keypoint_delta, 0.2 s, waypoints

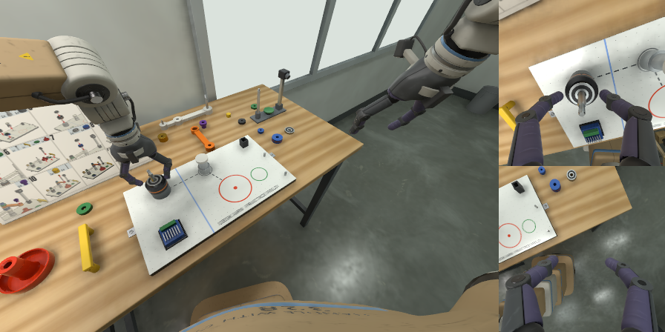R 273 244 326, -4 96 29, 99 0 15, 74, tips 0 -46 146, 0 45 147. L -273 416 316, 0 100 0, 94 0 33, 57, tips 0 36 146, 0 -37 147. Base. Head -13 49. Camera 1322, 0 75 66, 100 0 0

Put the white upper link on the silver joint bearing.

R500500500496500499505500500t500500500i500500500 L496465500493501502506500493t500500500i500502500 B500500500
